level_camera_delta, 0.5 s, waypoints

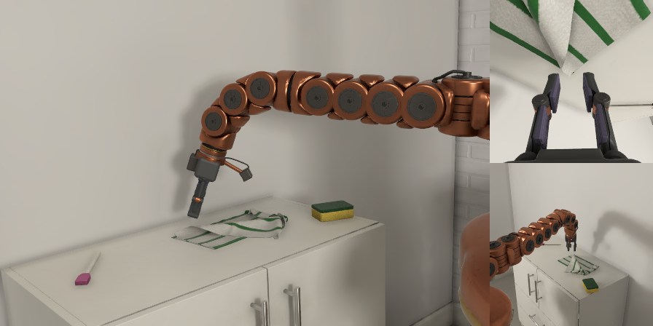R -138 376 1336, -35 94 4, -3 4 -100, 30. Camera 449, -1 20 98, 100 5 0

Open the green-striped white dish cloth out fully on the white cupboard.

R477506503497515509500
